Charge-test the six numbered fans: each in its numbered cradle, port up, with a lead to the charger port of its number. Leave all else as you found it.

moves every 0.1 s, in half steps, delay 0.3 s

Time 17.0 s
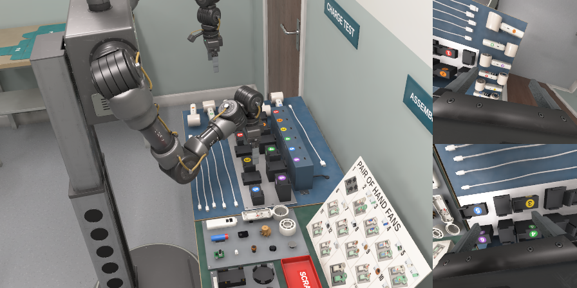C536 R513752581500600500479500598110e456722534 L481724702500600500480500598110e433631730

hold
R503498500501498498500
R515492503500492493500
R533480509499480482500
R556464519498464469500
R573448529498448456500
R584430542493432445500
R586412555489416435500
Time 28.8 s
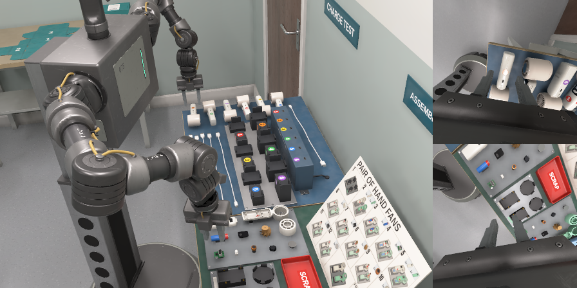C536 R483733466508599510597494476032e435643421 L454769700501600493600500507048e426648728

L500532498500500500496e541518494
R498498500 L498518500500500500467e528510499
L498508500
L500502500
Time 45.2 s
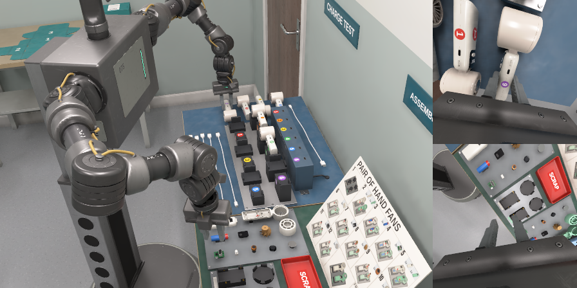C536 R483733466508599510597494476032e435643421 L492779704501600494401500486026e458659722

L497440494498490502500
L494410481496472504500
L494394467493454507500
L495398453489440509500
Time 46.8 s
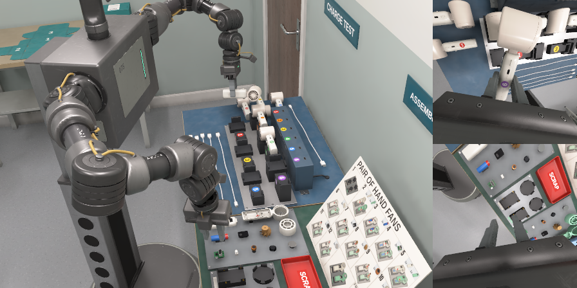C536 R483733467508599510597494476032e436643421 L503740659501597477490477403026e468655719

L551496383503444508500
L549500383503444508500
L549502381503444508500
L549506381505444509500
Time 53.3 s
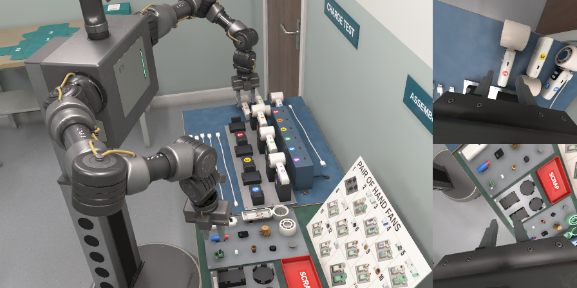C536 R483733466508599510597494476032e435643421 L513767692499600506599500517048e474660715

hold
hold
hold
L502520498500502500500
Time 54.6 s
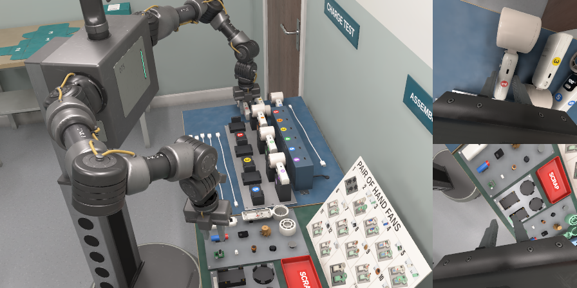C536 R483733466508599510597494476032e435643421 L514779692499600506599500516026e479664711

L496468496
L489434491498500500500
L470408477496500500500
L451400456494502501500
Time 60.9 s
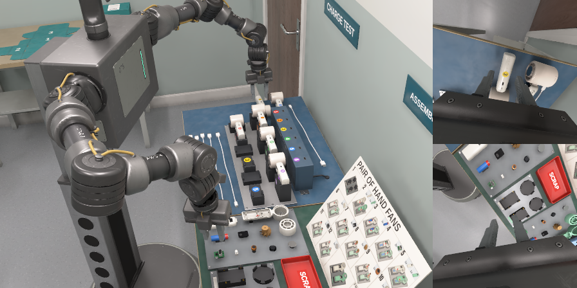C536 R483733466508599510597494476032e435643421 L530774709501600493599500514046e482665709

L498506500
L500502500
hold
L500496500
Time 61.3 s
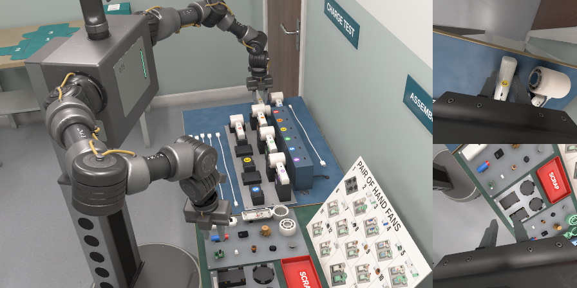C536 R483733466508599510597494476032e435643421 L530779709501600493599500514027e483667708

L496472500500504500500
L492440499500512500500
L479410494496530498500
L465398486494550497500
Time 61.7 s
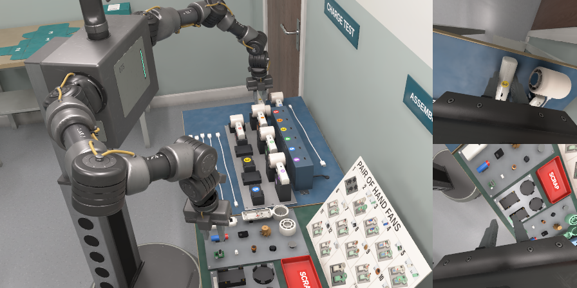C536 R483733467508599510597494476032e435643421 L529778709501600494599500513026e483666709

L456408477494564495500
L457426469494572495500
L460444459494574495500
L463454450496576496500
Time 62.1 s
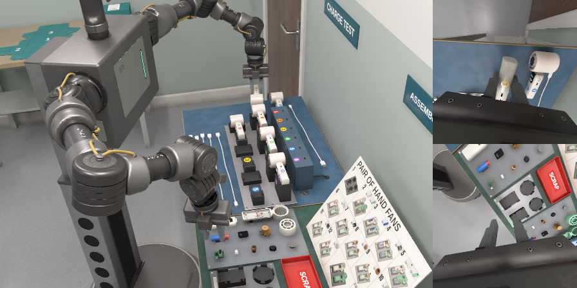C536 R483733466508599510597494476032e436643421 L525762707501600492599498489026e475659715

L464464440496574496500
L468470430496574496500
L473478420499574494500
L478484411499574494500
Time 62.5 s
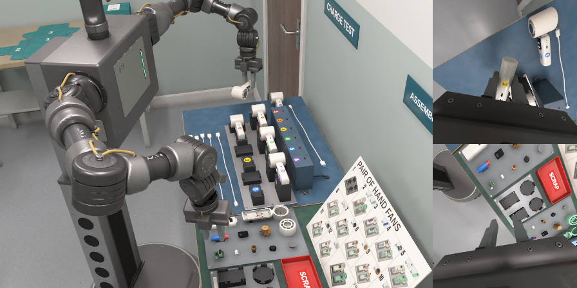C536 R483733467508599510597494476032e435643421 L517751699499599489581494441026e465655720

Re498500500 L481490401499574494500e538490482
L486494394501574494500e555486474
L490496386501572492500
L491502378501572494500
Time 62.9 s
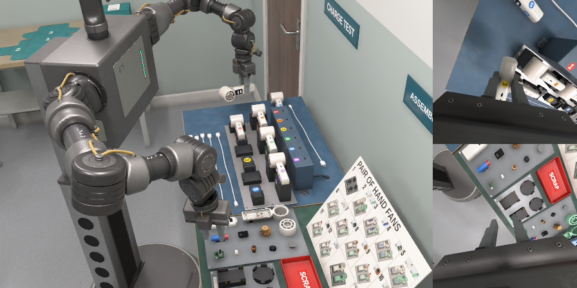C536 R483733467508599510597494476032e435643421 L511747680498599489535491407026e467654719

L494506375503574494500
L498508371503574494500
L502510369503574494500e610498399
L502512369503574494500e607498387
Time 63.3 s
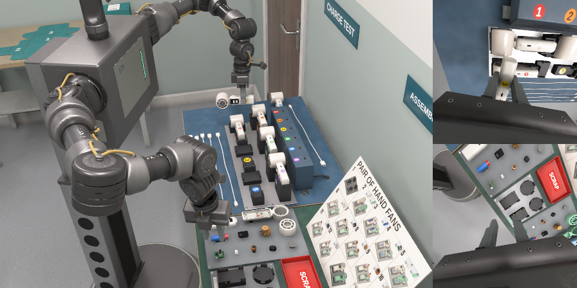C536 R483733466508599510597494476032e435643421 L510747659498600492491492401026e478652713

L502514373503574494500e598502378
L502518375502572496500
L503520384504572496500
L502524390504572496500
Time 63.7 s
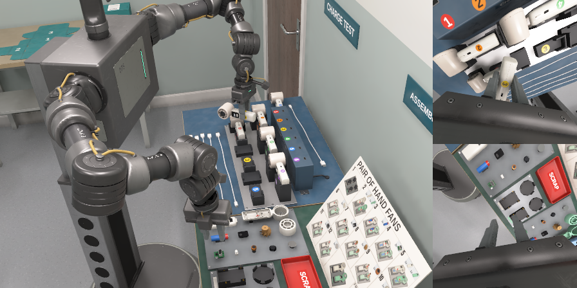C536 R483733466508599510597494476032e435643421 L510750634499600495442495419026e500652693

L500530405504568498500
L499534421502560498500
L496536445502546498500
L498534466500532498500
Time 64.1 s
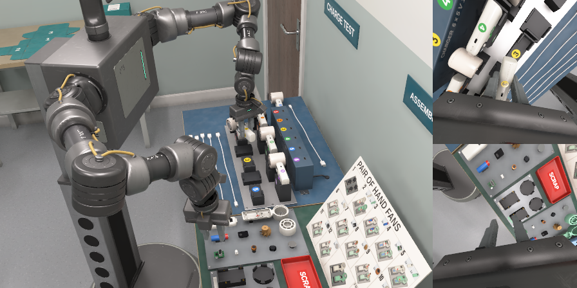C536 R483733466508599510597494476032e435643421 L510754610500600498410499457026e515655667

L498528484500518500500
L499522494500508500500
L500514498
L500508498
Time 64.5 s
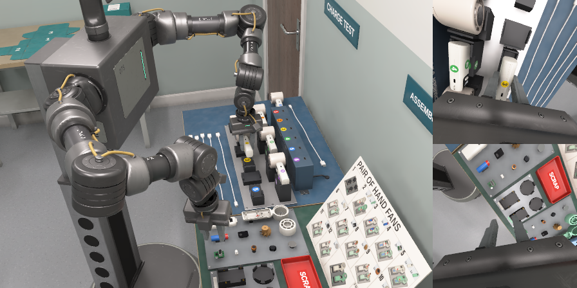C536 R483733466508599510597494476032e435643421 L510762600500600500401500486026e520662651

hold
hold
hold
L500516504502502500500e500504496
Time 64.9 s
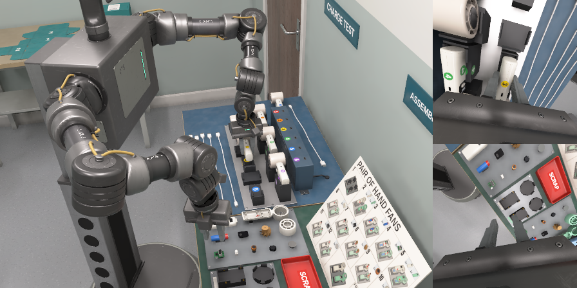C536 R483733466508599510597494476032e435643421 L510764599500600500401500487026e520663651

L500532504e499516492
L500536502
L500528500
L500516500
L500510500500500500516
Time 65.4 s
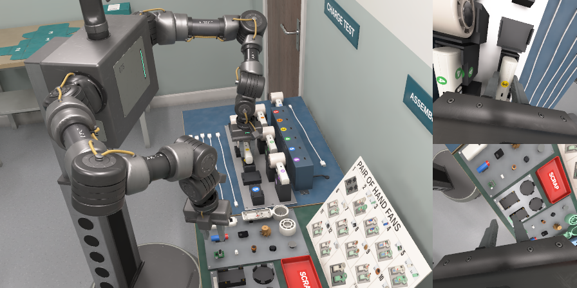C536 R483733466508599510597494476032e435643421 L510769600500600501401500488026e519666649

L500504500
hold
L500502500500500500500
hold
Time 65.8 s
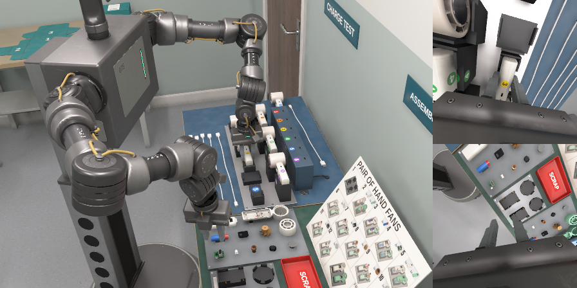C536 R483733466508599510597494476032e436643421 L510772600500600500401500488026e519668649

hold
L498494502
L497472510
L500444522
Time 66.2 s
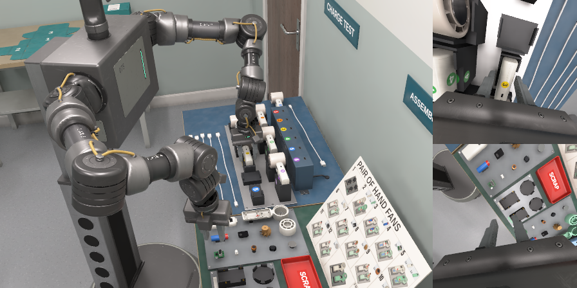C536 R483733466508599510597494476032e436643421 L510772600500600500401500488042e519668649

L505424549500500502500
L508418573500498504500
L518424595500498504500
L527434604500498504500e460440610
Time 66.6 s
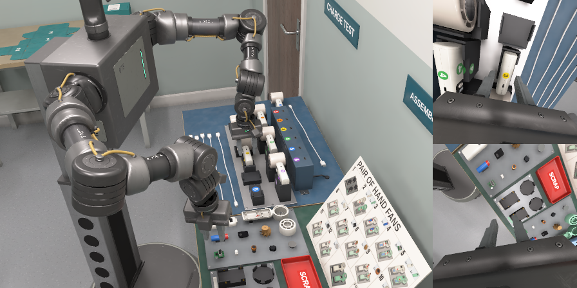C536 R483733466508599510597494476032e435643421 L510765602500600500401500488042e519665652

L538448609e452450605
L546460610500500502503
L554474613502500500500
L558482611
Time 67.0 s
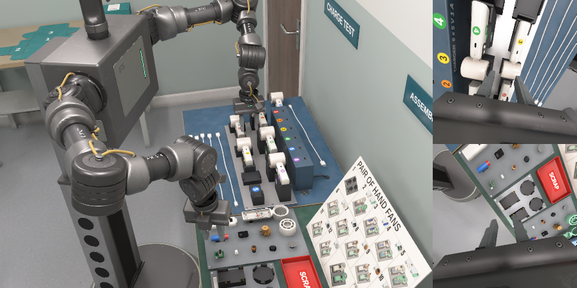C536 R483733467508599510597494476032e435643421 L514750621498600499401498487042e514652671

L562494612
L564504610504500498500
L564516610e479502524
L565524608504502496500
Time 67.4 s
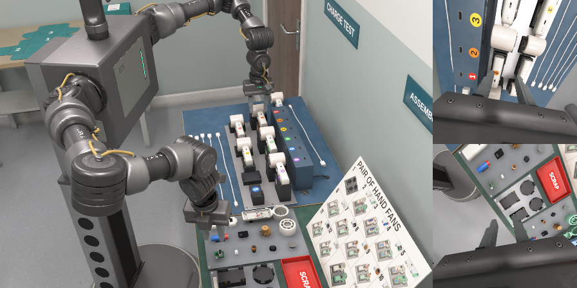C536 R483733466508599510597494476032e435643421 L526745646497600500401497487045e501647692

L563532608504502496503
L557540607506504497500e497530508
L551546602e502538500
L544552595504504498500e507536491
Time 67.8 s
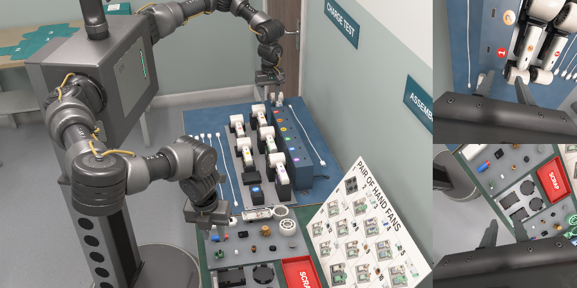C536 R483733466508599510597494476032e435643421 L539750668498600502401499488045e497649696

L533552582504504498500
L523548563504504498500
L513542544
L509534529502502498500
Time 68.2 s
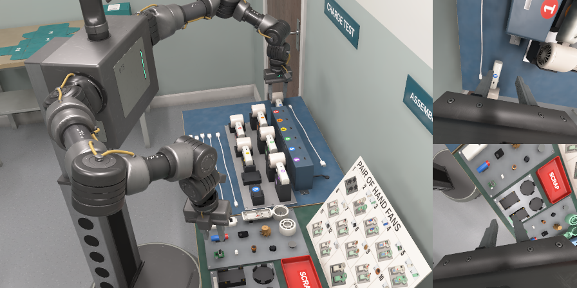C536 R483733467508599510597494476032e435643421 L547758685499600504401500490048e498654696

L504526519
L503520510
L499514506
L500508502
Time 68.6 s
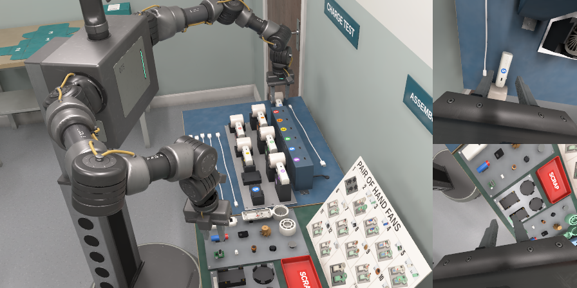C536 R483733466508599510597494476032e435643421 L550766694500600506400500492048e500660693

L500504500
hold
hold
hold
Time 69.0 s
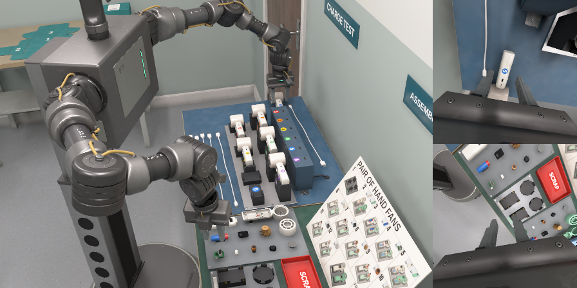C536 R483733466508599510597494476032e435643421 L550768695500600506400500492048e500662692

L500520498502502502500
L502540496502502502497
L503550494
L502546496
L500532500500500500496
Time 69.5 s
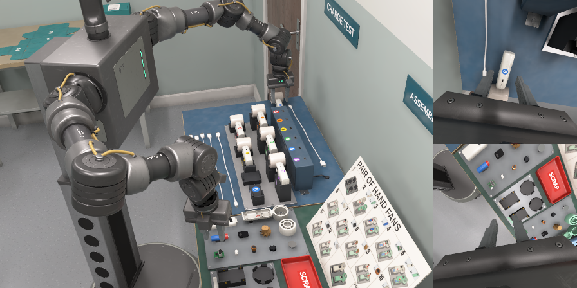C536 R483733466508599510597494476032e435643421 L550771695499600507400500492048e502665690

L498520502500500498467
hold
hold
L500502500
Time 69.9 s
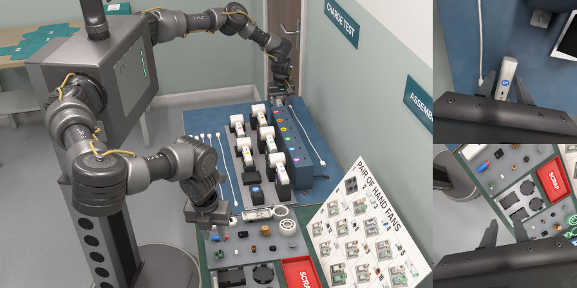C536 R483733466508599510597494476032e435643421 L551779694499600507400499493041e503669687

L500496500
L498472496498500500500
L497440490
L491410471498500500500
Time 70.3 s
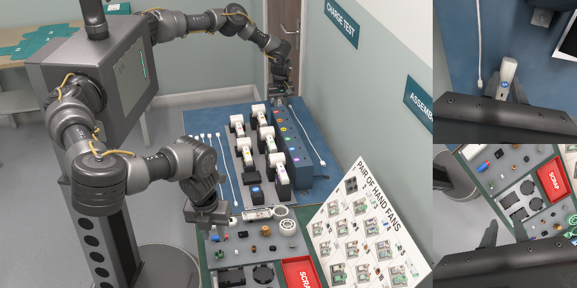C536 R483733466508599510597494476032e435643421 L551779694500600507400500493026e503670687

L481394452496502500500
L472396428494500499500
L466408412494500499500
L461426397494498499500
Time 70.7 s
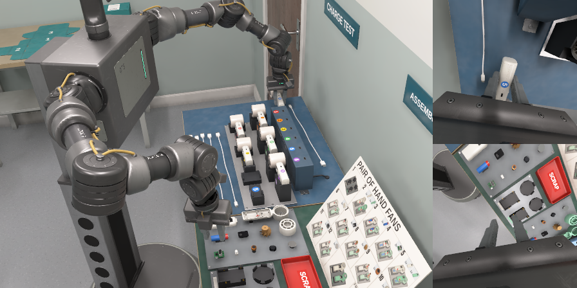C536 R483733467508599510597494476032e436643421 L549767691500600506400500493026e501662692

L460438389494498499500
L457452383496496500500
L453462378496496502500e523476472
L453472376498496502500e535482460
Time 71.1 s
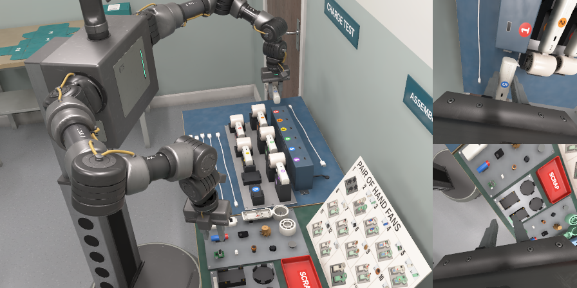C536 R483733467508599510597494476032e435643421 L542749670502600501400502492026e495651699

L455478376498496502500e540490452
L456488372498496502500e547498439
L458494375498496502500e553494423
L460498373500496502500e556500412
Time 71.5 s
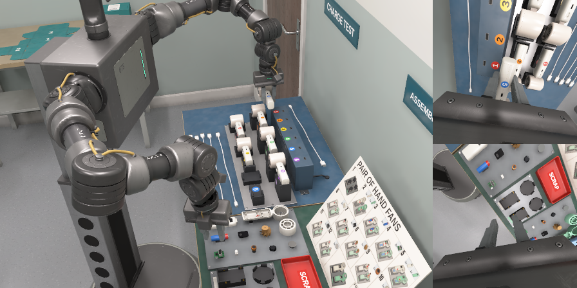C536 R483733466508599510597494476032e436643421 L534743649502600500401502489026e499647694

L462504373500496502500e555504401
L466510373
L470510370500498502500
L472518374
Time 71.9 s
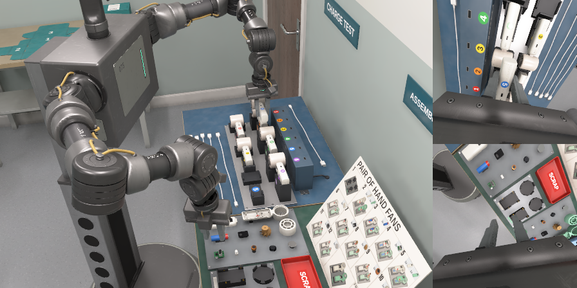C536 R483733467508599510597494476032e436642421 L526742624501600499401501486026e509647680

L474520372
L478524375
L482530375502500500500e513524367
L485534380502502500500e505526368
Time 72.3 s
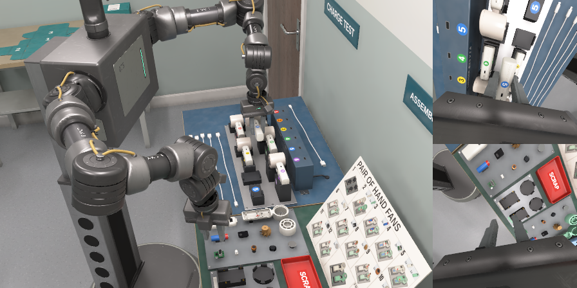C536 R483733466508599510597494476032e436642421 L520745598499600499401499485026e519650657

L489540384e494530377
L493540401
L497540421498504498500
L498542449
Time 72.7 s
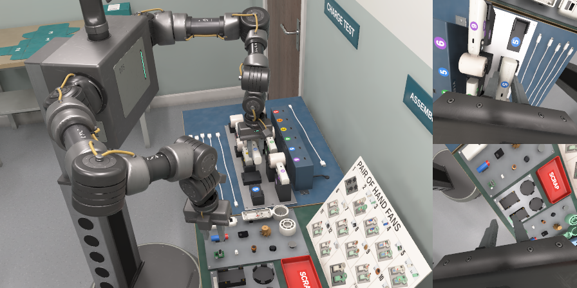C536 R483733466508599510597494476032e435643421 L516753571499600501401499486026e521657625

L500534466
L500528482
L501522490
L502514498
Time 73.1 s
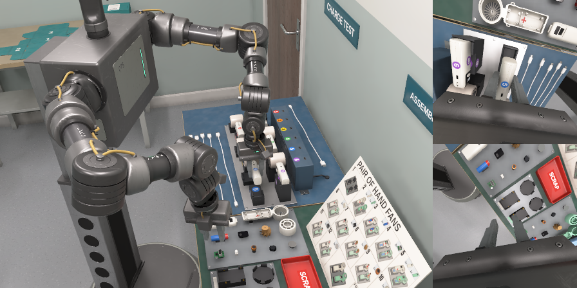C536 R483733466508599510597494476032e436642421 L515761558500600500401500487026e519663612

L500508500
hold
hold
hold
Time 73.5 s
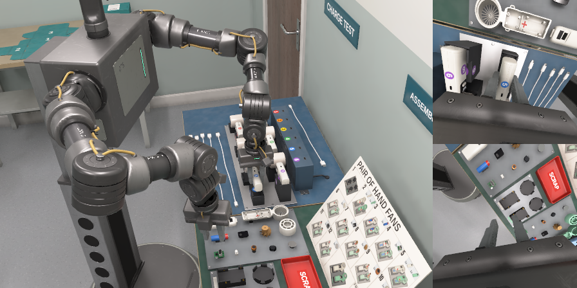C536 R483733466508599510597494476032e436642421 L515764557500600500401500487026e518666610

L498516500
L498532500
L498536500
L500526500502502498500
L500516500
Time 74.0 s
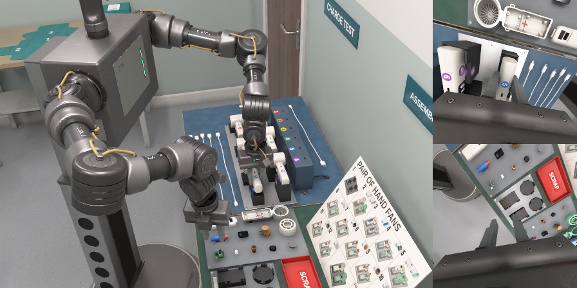C536 R483733466508599510597494476032e436642421 L515766557500600500401500487026e518667610

L500510500500500500516
L500504500
hold
hold
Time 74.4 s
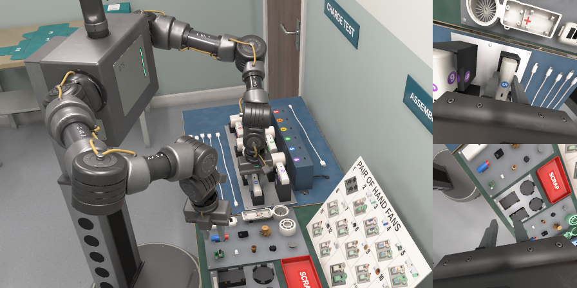C536 R483733466508599510597494476032e436642421 L515771557500600501401500488026e516671608

R500500502 L500496502
R501498512502502498500 L502470502500502500500
R501496526507504495500 L506438503498504500500
R503492545511508493500 L517408506494510501500
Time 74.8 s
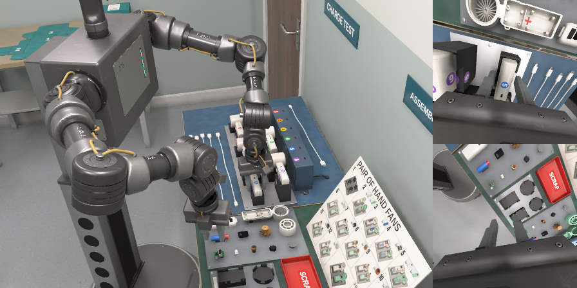C536 R483733466508599510597494476032e436642421 L515772557500600500401500488042e516671609

R506488559515512494500 L531396511491518505500
R508482573516516498500 L556398520489526507500
R511478582516518502497 L577412529489532507492
R515474584513520508500 L595428537492532503500
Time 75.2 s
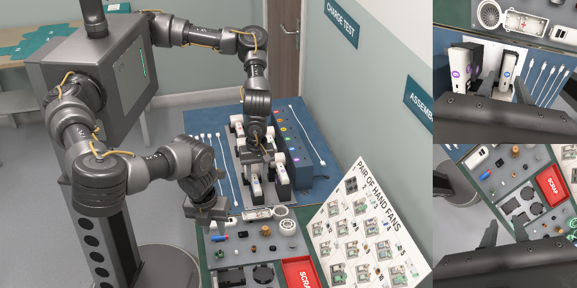C536 R483732474513598516595492471032e436643421 L518756558499600497400499495042e520660615

R519474583510522515500e566478540 L600438541496530502485
R522474577506522521500e577472551 L599440551498530496500
R523476569502520522500e576470557 L588438556501528492500
R518482556496516520500 L568440556501522490500
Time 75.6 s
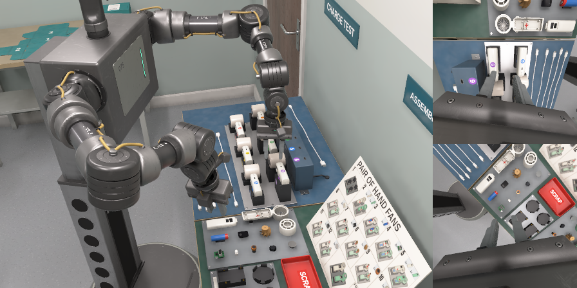C536 R486728488512597523591498459029e442642424 L533742563495600492401496514029e521650622

R515488542494512515500 L545448547503516492500
R510494523495508508497 L521466528502510496500
hold
R498500498500500500500
